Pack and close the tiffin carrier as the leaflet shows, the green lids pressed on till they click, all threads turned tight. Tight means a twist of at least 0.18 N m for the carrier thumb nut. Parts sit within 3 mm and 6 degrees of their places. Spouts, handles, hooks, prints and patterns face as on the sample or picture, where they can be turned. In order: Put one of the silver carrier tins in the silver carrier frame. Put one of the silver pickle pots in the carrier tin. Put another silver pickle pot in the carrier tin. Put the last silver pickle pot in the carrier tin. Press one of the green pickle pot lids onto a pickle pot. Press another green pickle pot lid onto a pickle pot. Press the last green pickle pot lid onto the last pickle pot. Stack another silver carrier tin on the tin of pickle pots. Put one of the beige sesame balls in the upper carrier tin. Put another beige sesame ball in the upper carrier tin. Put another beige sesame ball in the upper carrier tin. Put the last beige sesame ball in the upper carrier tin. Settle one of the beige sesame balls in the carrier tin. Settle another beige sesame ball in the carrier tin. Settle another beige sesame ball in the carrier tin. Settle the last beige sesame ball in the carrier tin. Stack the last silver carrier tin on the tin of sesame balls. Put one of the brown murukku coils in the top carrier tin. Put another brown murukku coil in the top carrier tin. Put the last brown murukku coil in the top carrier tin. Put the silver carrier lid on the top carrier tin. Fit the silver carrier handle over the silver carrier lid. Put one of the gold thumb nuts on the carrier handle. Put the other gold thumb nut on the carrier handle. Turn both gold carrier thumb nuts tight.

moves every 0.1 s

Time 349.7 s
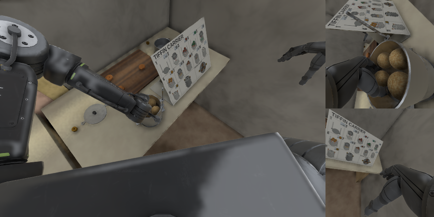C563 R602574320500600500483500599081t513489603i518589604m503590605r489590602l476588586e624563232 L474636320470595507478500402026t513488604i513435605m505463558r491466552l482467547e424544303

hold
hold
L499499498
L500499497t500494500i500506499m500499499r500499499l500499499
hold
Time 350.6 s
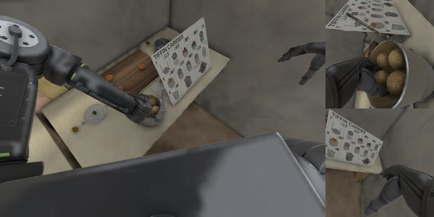C563 R602574319500600500483500599081t513489603i518589604m503590605r489590602l476588586e624563232 L474636320470595507478500402027t513488605i513435605m505462556r492466550l482466545e425545303

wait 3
L499500499
hold
hold
Lt500497500i500503500
Lt500501500i500500501
Li500499500
Lt500502500i500499500
Lt500502500i500498499
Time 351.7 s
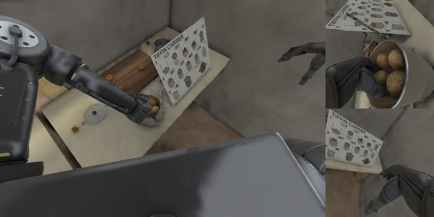C563 R602574320500600500483500599081t513489603i518589604m503590605r489590602l476588586e624563232 L474636320470595507478500402029t513490605i513434605m505462556r492466550l482466545e425545303

Lt500503500i500497500
Lt500502500
Lt500501500i500498500m500501503r500500502l500500501
L499496499m500501504r500500503l501501502
L499489499i500499500m500500505l501501503
L499479499m500500504r500500503
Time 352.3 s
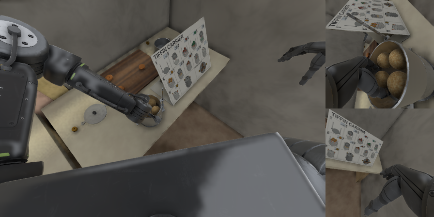C563 R602574319500600500483500599081t513489603i518589604m503590605r489590602l476588586e624563232 L474635320470595507478500402032t513492605i512430605m505463559r492466552l482467547e424544303

L499469499l500501502
L499466499r500500502e494473493
L499471499m500500501l500500501
L499479499
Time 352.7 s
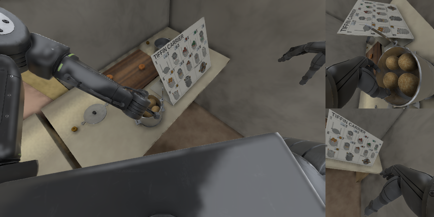C563 R602574319500600500483500599081t513489603i518589604m503590605r489590602l476588586e624563233 L474625320470595507478500402033t513492605i512430605m505463562r492466555l482468549e422537301

L500486499l500499501
L499491499
hold
L499497499
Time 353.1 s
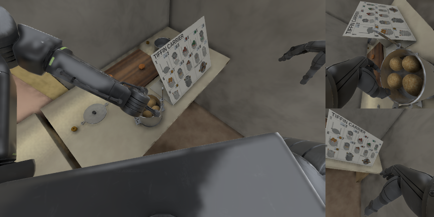C563 R602574320500600500483500599081t513489603i518589604m503590605r489590602l476588586e624563233 L474622320470595507478500402033t513492605i512430605m505463562r492466555l482467550e421534300

hold
hold
hold
L500499499500503499500
L501499499500507499500t500495500i500505500m500500499
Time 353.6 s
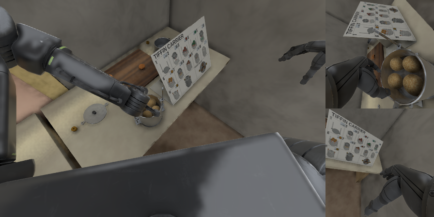C563 R602574320500600500483500599081t513489603i518589604m503590605r489590602l476588586e624563233 L474621320470595507478500403033t513492605i512430605m505463562r492466555l482467550e421533300

L502499500499514499500t500499500i500501500m499500500
L503500500499519498500t500494500i500506500m500500499
L504500501499523498500t500501500i500498500m500500501
L504500501499525497500e475505490
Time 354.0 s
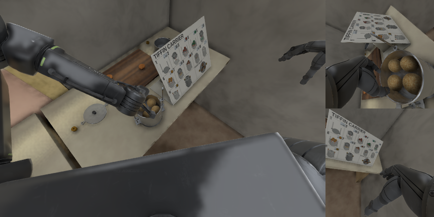C563 R602574320500600500483500599081t513489603i518589604m503590605r489590602l476588586e624563233 L475621320473596510462499408027t513488605i512434605m505463562r492466555l482467550e418533299

L504500501498526497500e468513488
L504500501498527497500e468515487
L504500502499527497500
L504500502499527497500e477507488
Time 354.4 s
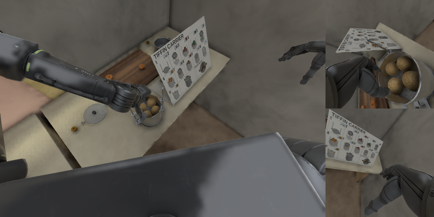C563 R602574320500600500483500599081t513489603i518589604m503590605r489590602l476588586e624563233 L477622321479597515438499422031t513490605i512431605m505463563r492466555l482467550e409536295

L504500502499526497500e480505489
L504500502499526497500
L504500502499526497500
L504500502499527497500
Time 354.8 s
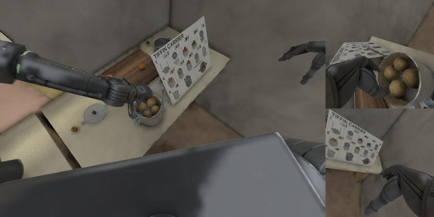C563 R602574320500600500483500599081t513489603i518589604m503590605r489590602l476588586e624563233 L479622322486597519419500442031t513490605i512431605m505463563r492466555l482467550e404536292

L505500502499527497500
L505500502498527497500
L505500503498527497500
L504500503498526497500
